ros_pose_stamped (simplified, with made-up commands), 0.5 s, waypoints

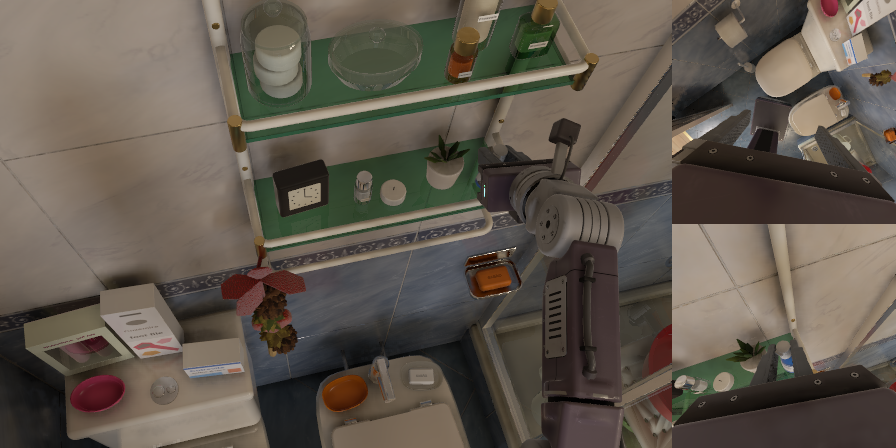R 364 -717 567, 47 -61 -64, -79 -61 0, 22. L 402 -67 489, 0 0 -100, 0 -100 0, 110. Camera 307 -176 1303, 23 -40 -89, -85 -53 2
right_pose: {position: {x: 0.3637, y: -0.7169, z: 0.5668}, orientation: {x: 0.814, y: -0.399, z: 0.378, w: 0.188}}
right_gripper: {position: 0.0225}
left_pose: {position: {x: 0.4021, y: -0.0668, z: 0.4891}, orientation: {x: -1.000, y: 0.000, z: 0.001, w: 0.001}}
left_gripper: {position: 0.1100}

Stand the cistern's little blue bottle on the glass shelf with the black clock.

right_pose: {position: {x: 0.3637, y: -0.7172, z: 0.5668}, orientation: {x: 0.815, y: -0.399, z: 0.377, w: 0.185}}
right_gripper: {position: 0.0374}
left_pose: {position: {x: 0.4017, y: -0.0665, z: 0.4892}, orientation: {x: -1.000, y: 0.000, z: 0.000, w: 0.001}}
